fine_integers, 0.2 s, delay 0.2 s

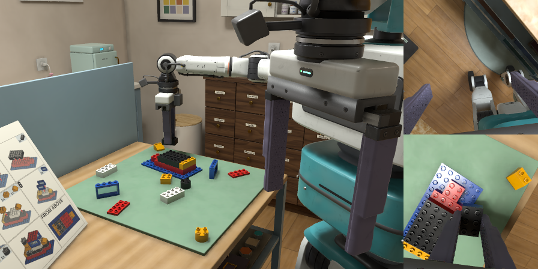R 207 -691 929, 0 0 -100, -63 -78 0, 30. L 339 155 1145, 0 0 -100, 0 -100 0, 128. Base. Camera 599 431 1354, -39 -86 -33, -91 42 0
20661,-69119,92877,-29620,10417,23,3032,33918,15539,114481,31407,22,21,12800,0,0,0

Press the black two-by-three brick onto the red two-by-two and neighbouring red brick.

24542,-67982,92781,-27870,14508,-81,0,33929,15536,114489,31402,25,14,12800,-1,-4,-3
